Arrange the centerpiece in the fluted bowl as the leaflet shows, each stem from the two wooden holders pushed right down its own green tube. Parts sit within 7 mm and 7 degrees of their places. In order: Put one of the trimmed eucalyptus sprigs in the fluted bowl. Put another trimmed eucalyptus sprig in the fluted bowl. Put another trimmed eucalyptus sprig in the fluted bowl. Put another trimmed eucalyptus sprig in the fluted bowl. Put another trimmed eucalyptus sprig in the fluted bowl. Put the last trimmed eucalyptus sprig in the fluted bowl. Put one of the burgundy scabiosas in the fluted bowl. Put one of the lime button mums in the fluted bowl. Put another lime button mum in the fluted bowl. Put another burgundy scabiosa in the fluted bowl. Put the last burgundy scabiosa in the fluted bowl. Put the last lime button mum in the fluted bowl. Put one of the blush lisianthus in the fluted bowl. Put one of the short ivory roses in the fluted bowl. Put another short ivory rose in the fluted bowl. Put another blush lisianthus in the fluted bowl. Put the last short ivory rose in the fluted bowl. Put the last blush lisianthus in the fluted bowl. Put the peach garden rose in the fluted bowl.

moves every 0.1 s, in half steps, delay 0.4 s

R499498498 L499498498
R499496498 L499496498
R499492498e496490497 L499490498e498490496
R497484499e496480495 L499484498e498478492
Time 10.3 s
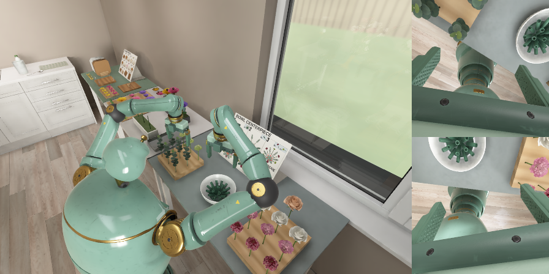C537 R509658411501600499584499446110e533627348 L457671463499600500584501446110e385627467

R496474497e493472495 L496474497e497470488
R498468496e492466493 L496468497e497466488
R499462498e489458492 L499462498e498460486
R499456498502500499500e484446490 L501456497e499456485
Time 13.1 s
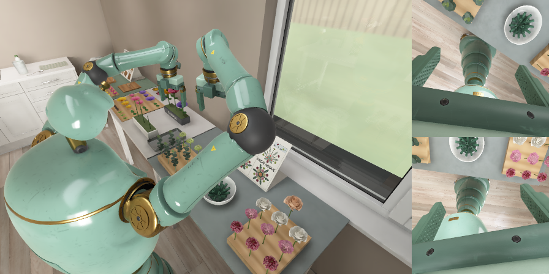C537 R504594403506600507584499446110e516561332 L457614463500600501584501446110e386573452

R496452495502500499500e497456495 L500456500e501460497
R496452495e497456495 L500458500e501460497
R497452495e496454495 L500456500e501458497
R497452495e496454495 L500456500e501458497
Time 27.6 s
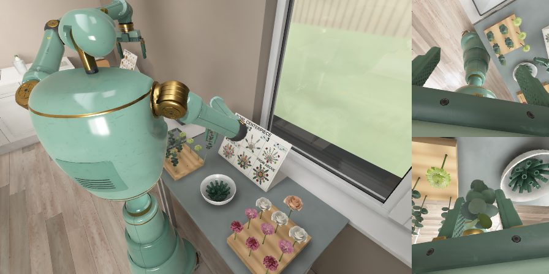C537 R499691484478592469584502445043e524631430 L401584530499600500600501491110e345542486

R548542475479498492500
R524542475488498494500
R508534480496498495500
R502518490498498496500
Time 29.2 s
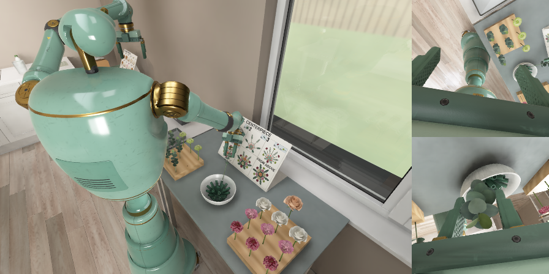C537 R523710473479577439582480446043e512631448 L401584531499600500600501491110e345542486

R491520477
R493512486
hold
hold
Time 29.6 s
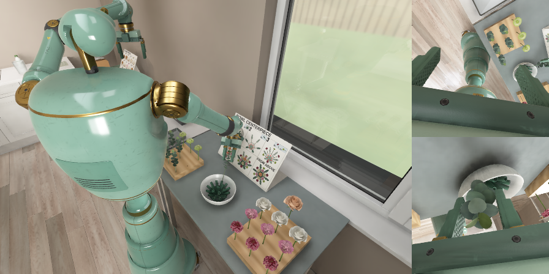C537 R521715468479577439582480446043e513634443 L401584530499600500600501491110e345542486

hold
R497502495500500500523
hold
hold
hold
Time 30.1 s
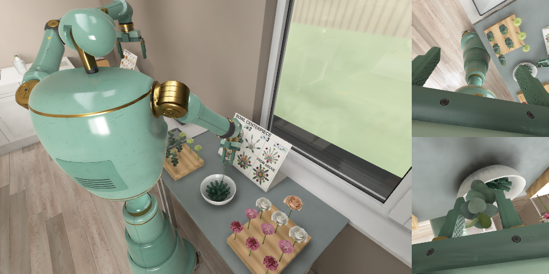C537 R520717466479577440582480446043e513636441 L401584531499600500600501491110e345542486

R502498504
R507488514
R506474522
R488456512
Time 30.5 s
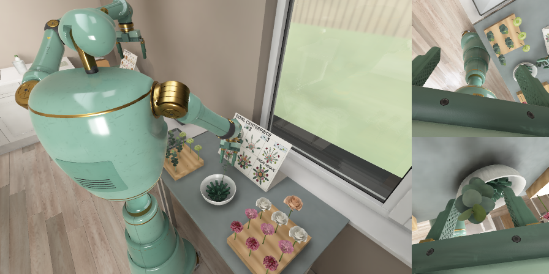C537 R520717465479577440582480446066e513636440 L401584530499600500600501491110e345542486

R465442497
R446428488501500502500
R433422490504500503500
R424424499512498506500
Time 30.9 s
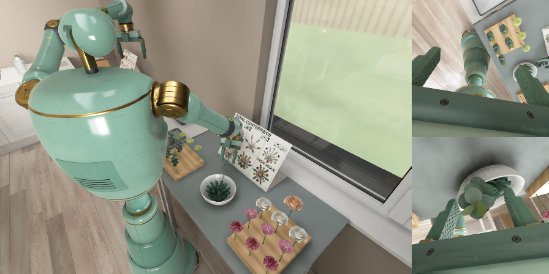C537 R521715468479577440582480446066e513635443 L401584530499600500600501491110e345542486

R418430506520496510503
R414436514526494512500e518488474
R412442520530494508503e507500483
R410448530533494504500e496508495
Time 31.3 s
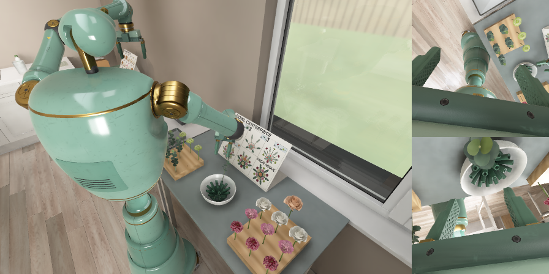C537 R510700468480579442582481446066e523631433 L401584530499600500600501491110e345542486

R406456536533492504504e486516509
R404466546534492502500e473524522
R406478549534492497500e459532531
R409492555534494493500e445538537
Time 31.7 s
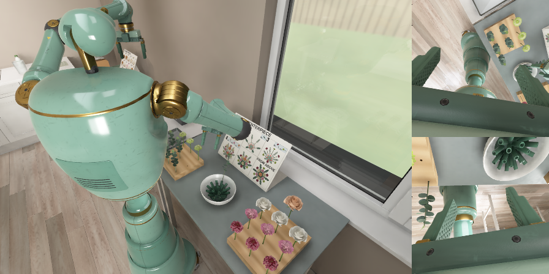C537 R492687471478587457585496448072e527628427 L401584530499600500600501491110e345542486

R410506558532494489500e433544541
R417526559531496485500e422548535
R426546559530496484500
R442564550529498482500
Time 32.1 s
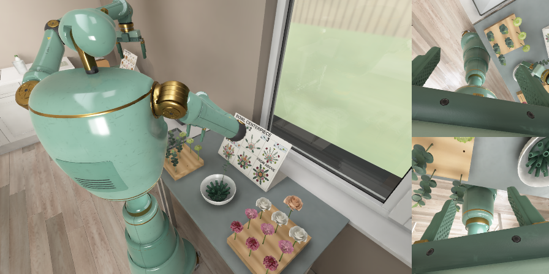C537 R473680480480596479588508453076e522632431 L401584530499600500600501491110e345542486

R456578539525498479500
R474582525522498481500
R490576516519500484500
R499566507511500490500
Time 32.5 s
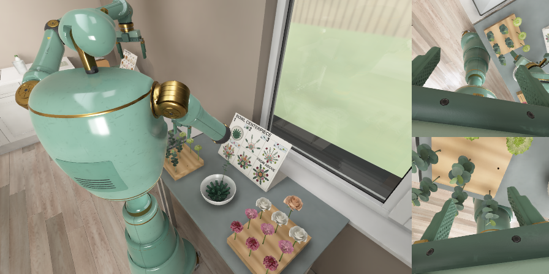C537 R455685493490600500591509459076e506642439 L401584530499600500600501491110e345542486

R502554499505500496500
R503530496
R501510497
hold
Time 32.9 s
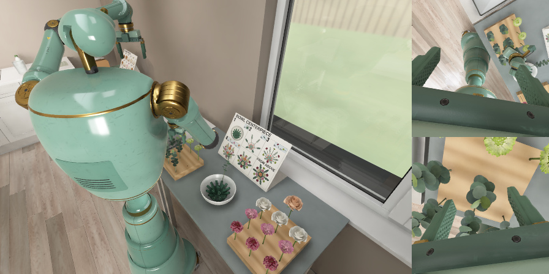C537 R448701500504599516592503461076e495649438 L401584530499600500600501491110e345542486

hold
R502500499500500500460
R502500499500500500460
R500500500500500500460
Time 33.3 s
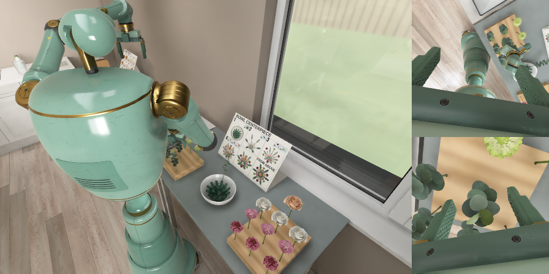C537 R449708500506598518592502461076e493650437 L401584530499600500600501491110e345542486

R499500498500500500490
R499494498500500500490
R500472500500500500490
R502444499
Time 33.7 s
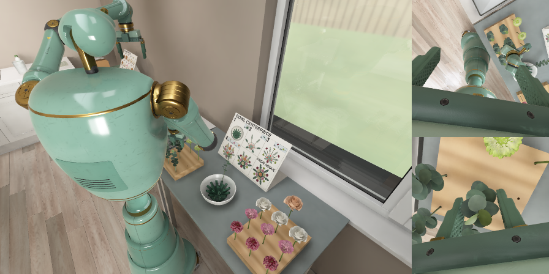C537 R449708500506598518592502461047e493650437 L401584530499600500600501491110e345542486

R508430498500504504500
R517428494497506508500
R539442484494510512500e547482491
R562458473493514517500e567476473
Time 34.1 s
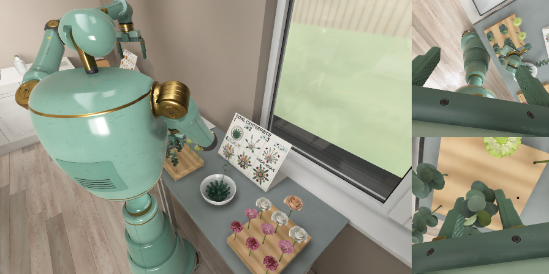C537 R449707500506598518592502461043e494649437 L401584530499600500600501491110e345542486

R581476461492516520500e578474450
R589490455491518522500
R594500451490522525500
R592506452488522526500
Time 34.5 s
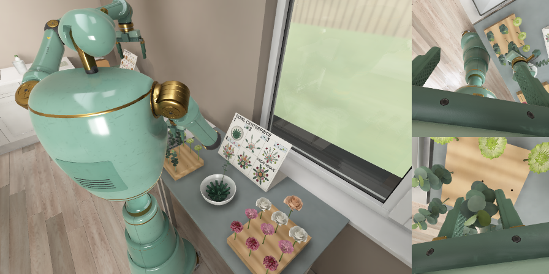C537 R453692499501599516590506457043e500647436 L401584530499600500600501491110e345542486

R589510451487522524500
R589514451487524524500e551458429
R590516448485524525500e541458432
R590516446484524523500e534458442
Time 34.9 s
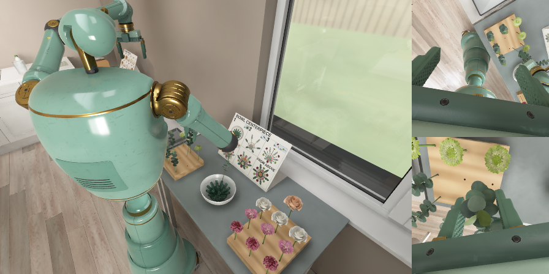C537 R471689489486598511581518444043e517640423 L401584530499600500600501491110e345542486

R588516447484524523500e528460451
R586520448484524523500e520466459
R584520449484524521500e514472469
R585520446483522519500e509478478
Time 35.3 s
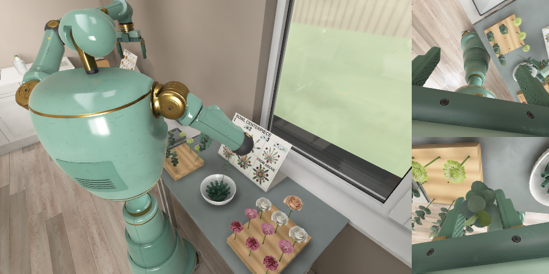C537 R490692479470595505566525429043e528631407 L401584530499600500600501491110e345542486

R584520444484522518500e507486486
R584520444486520518500e503492492
R586522443486516513500e501498502
R584522444489512510500
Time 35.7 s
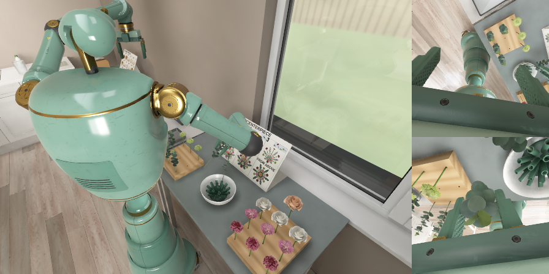C537 R509696467454589501547526416043e533623398 L401584530499600500600501491110e345542486

R582524443494506505500
R578524445
R570522451
R557520457
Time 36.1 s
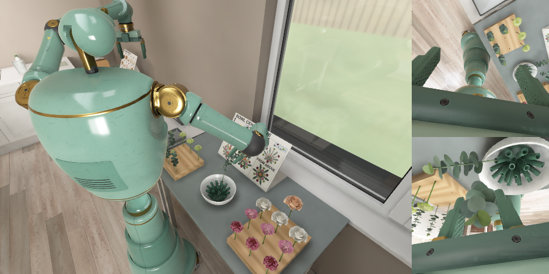C537 R528700455443582500531521407043e534621396 L401584530499600500600501491110e345542486

R533522471
R511524486
R499516494
hold
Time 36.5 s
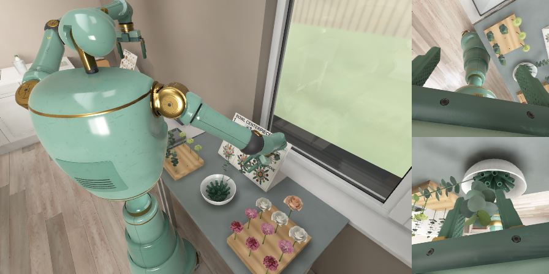C537 R544705443440580500527520406043e533623400 L401584530499600500600501491110e345542486

hold
R500500500
hold
hold
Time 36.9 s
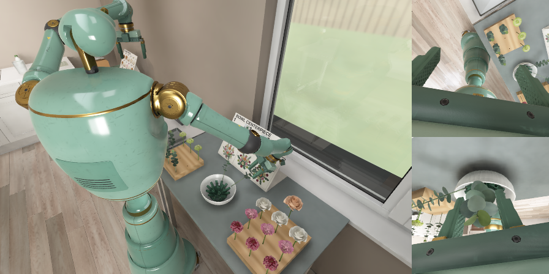C537 R549709439440580499528520406043e532626404 L401584530499600500600501491110e345542486

R493504499
R487510495
R475522494
R467530496
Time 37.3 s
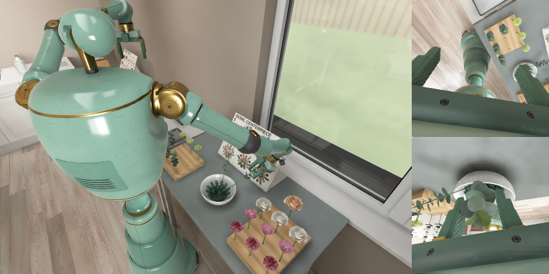C537 R549709439441581499528519406043e532626404 L401584530499600500600501491110e345542486

R463532496
R469526495
R481516498
R493504499
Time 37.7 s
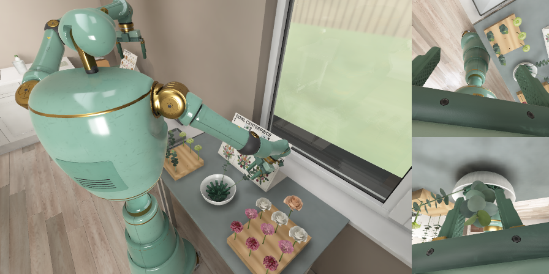C537 R546711438441581499528519406043e531627402 L401584530499600500600501491110e345542486

hold
hold
R495502498500500500523
hold
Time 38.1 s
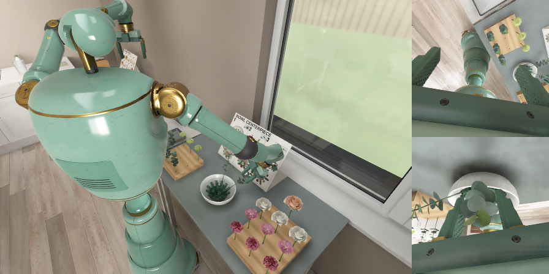C537 R540717438441581499528519406043e529629400 L401584530499600500600501491110e345542486

hold
hold
R503498501
R514488502
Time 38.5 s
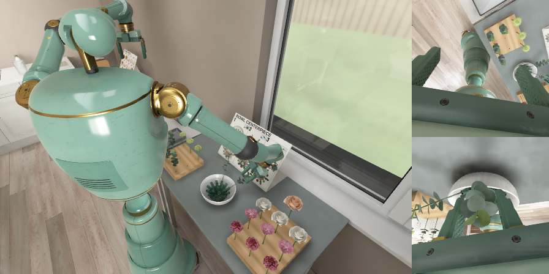C537 R540717438441581499528519406054e529629400 L401584530499600500600501491110e345542486

R520478499
R496474491
R459474480
R428470475
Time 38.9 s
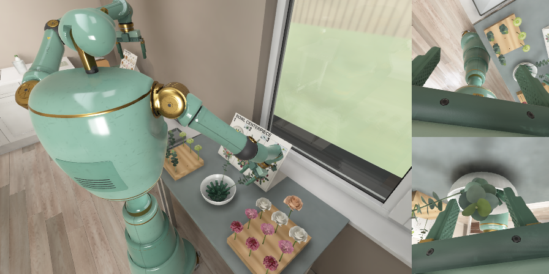C537 R540717438441581499528519406066e529630400 L401584530499600500600501491110e345542486

R406464479502496499500e503458419
R396462487504492498500
R396462496506488499500
R399462506507486497500
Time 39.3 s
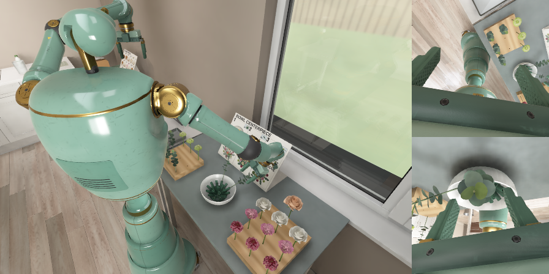C537 R538712436441581499528519406066e531625394 L401584531499600500600501491110e345542486

R399462517509486496500e499484480
R401462525508484494500e500496496
R405462532510484493503
R406462540509484491500
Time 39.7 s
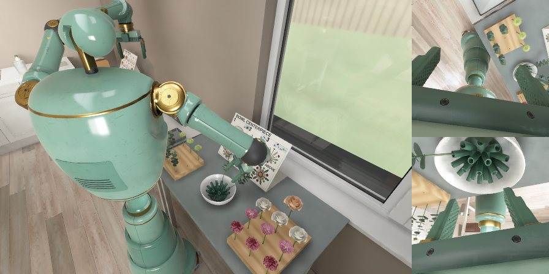C537 R517705433443582498534521408066e531617379 L401584530499600500600501491110e345542486

R410464548509484491500e507518543
R415466554511482490500e500536551
R416468560512482488505e492550562
R418470566511484486500e482562573
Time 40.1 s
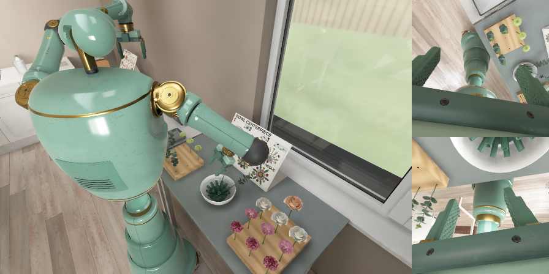C537 R497697439448585497545524414069e532615378 L401584530499600500600501491110e345542486

R424470572513484485500e468570582
R428474576513484485500e457570591
R429476578512484483500e448566600
R433480583514484482500e440556606
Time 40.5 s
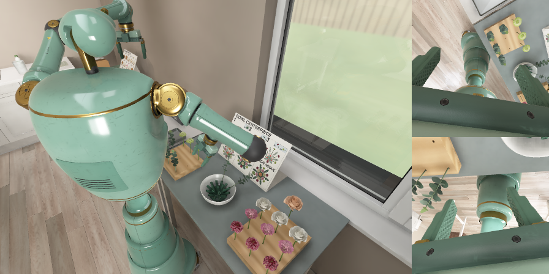C537 R478690450456590497558526423074e532621389 L401584530499600500600501491110e345542486

R437482586514484482503e435544606
R440488588513484481500e428532605
R442492592515486480500e424524601
R447500594515486480500e422516588
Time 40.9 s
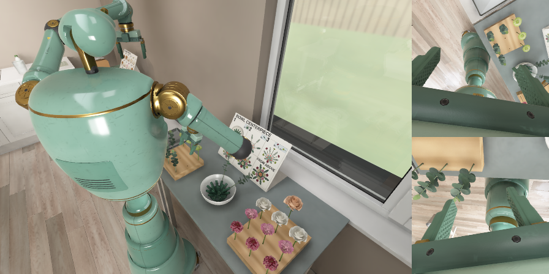C537 R464685464466594500568525431074e524636409 L401584530499600500600501491110e345542486

R452508594515488480500
R454518595515488480500
R460532592514488478500
R466550583515488480500
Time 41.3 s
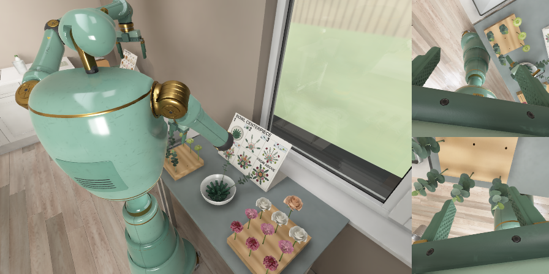C537 R451682483480598506579520442077e508644432 L401584530499600500600501491110e345542486

R475566569514490482500
R487576546512492483500
R494576525512492488500
R500566509508496494500
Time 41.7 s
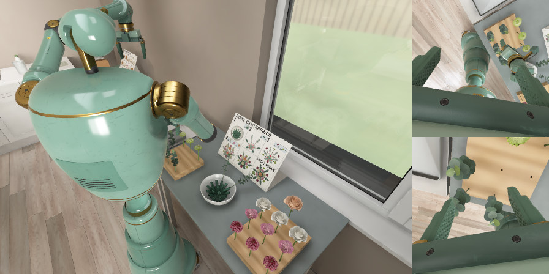C537 R439686507497599515588510453077e491644448 L401584530499600500600501491110e345542486

R503554501
R500534496
R502514495
hold
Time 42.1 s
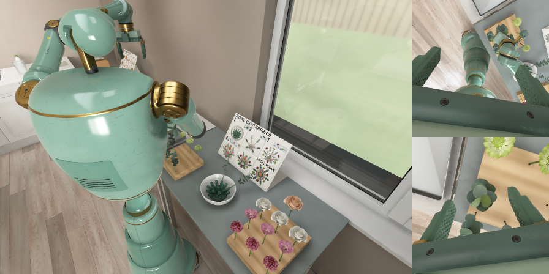C537 R435701518508597523592502460077e480644453 L401584531499600500600501491110e345542486

hold
R500500500500500500460
R500500500500500500460
R500498500500500500460
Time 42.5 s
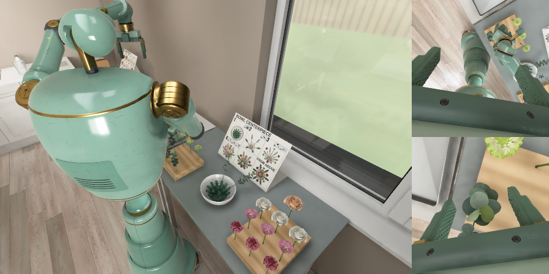C537 R435709518509597525592502461077e479645452 L401584530499600500600501491110e345542486

R501500497500500500490
R499494498500500500490
R500470500500500500490
R501442502e514492507
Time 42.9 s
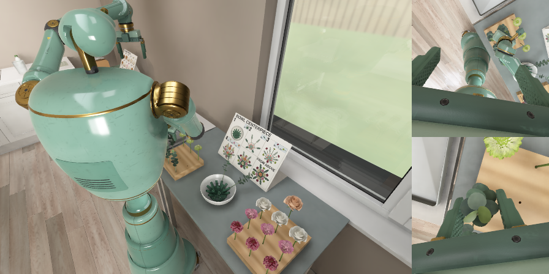C537 R435709518509597525592502461043e479645452 L401584530499600500600501491110e345542486

R505418497499510503500e519490507
R514406491497520508500
R529406482496528511500
R546414471494532512500
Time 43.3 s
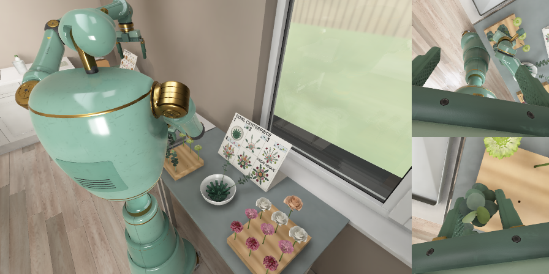C537 R435706518509597525592502461043e480645452 L401584530499600500600501491110e345542486

R561432460494534512500
R570450451495534513500
R574466447495536513500
R574478442493536514500
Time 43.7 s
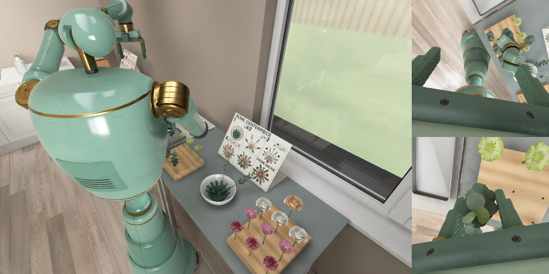C537 R439687517506597523586507449043e484644452 L401584531499600500600501491110e345542486

R572486441493536512500
R569494440493534514500
R566500438493534514500
R566504438493536514500e556490422
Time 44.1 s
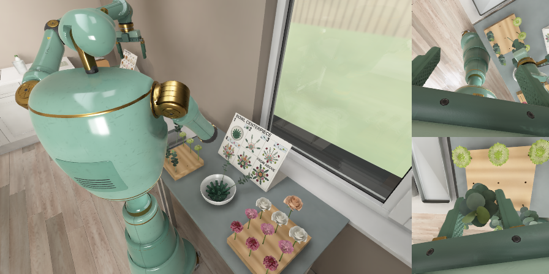C537 R453675507502598520569513429043e496645444 L401584530499600500600501491110e345542486

R563506437495536513500
R560510436495534513500
R559512438495534513500
R559512438496534515500e531476403
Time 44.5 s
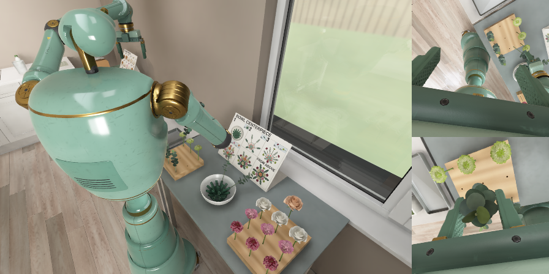C537 R467673494496599517548517414043e510643431 L401584530499600500600501491110e345542486

R557514438496534515500e519478400
R554516437495534513500e509478403
R551518436495534513500e498478403
R549520437496534515500e486482405
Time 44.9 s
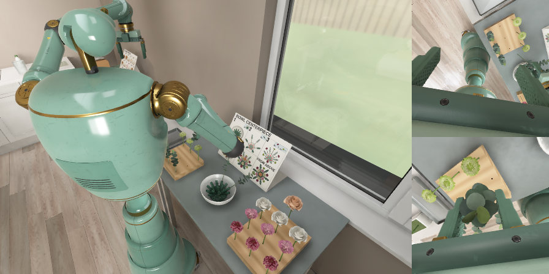C537 R481675481490598516522518404043e520639412 L401584530499600500600501491110e345542486

R549520437496534515500e474486408
R550522434495534513500e463490413
R548524433495534513500e456492421
R547524431495534513500e452492428
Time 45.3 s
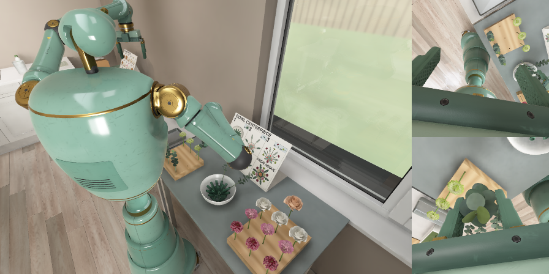C537 R492678467482597517495516401043e522634390 L401584530499600500600501491110e345542486

R547526431496534515500
R546528429496534515500
R544528430496534515500
R545528427496534515500e455492457
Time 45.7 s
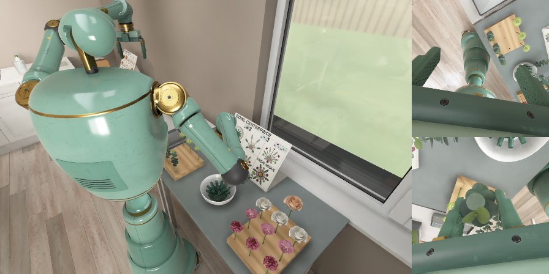C537 R503683453476595520468511406043e515632371 L401584530499600500600501491110e345542486

R545530423496534515500e457494465
R543532422496534515500e462492472
R542534420496532515500e469492477
R543536418496532515500e474494482
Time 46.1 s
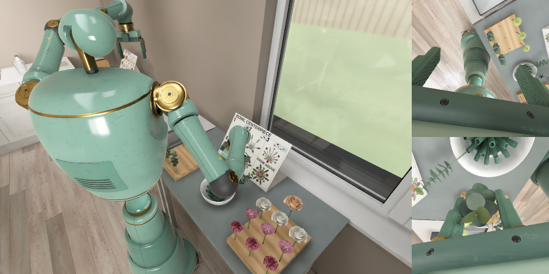C537 R513688438471593524445504417043e505629358 L401584530499600500600501491110e345542486

R540538417497532512500e478498486
R536538418497530512500e485500492
R529536426496526511500e490502498
R523532440497520508500e495504503
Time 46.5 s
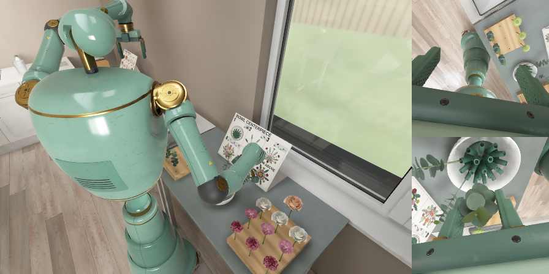C537 R521694423467590529428496431043e497628351 L401584530499600500600501491110e345542486

R510530466498512505500e496510506
R501528488499506503500
R497516499
hold
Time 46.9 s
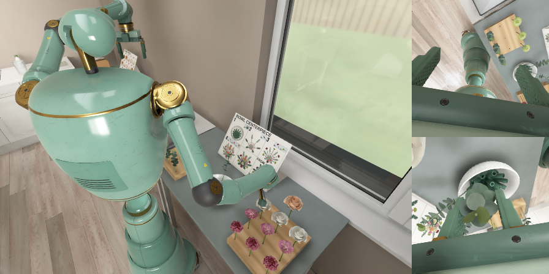C537 R530703404465587536414485451043e493628349 L401584530499600500600501491110e345542486

hold
R500500500
hold
R494506505
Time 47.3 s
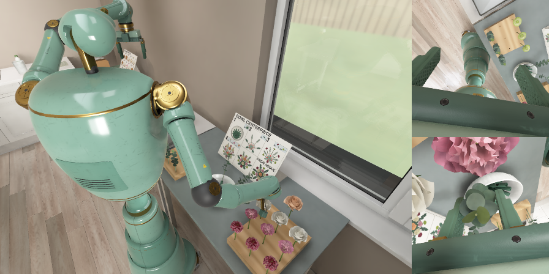C537 R532709399465586537411482457043e492630351 L401584530499600500600501491110e345542486

R487512510
R482522518
R479528526
R478530528
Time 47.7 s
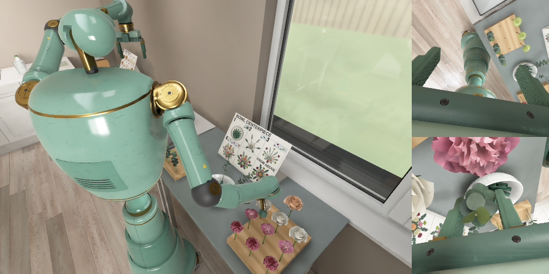C537 R531709399465586537412482457043e492630351 L401584530499600500600501491110e345542486

R481528525
R489516514
R496504506
hold
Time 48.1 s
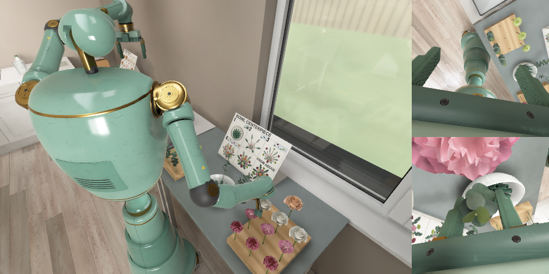C537 R527714404465586537412482457043e491633353 L401584530499600500600501491110e345542486

hold
R497502504500500500524
hold
hold
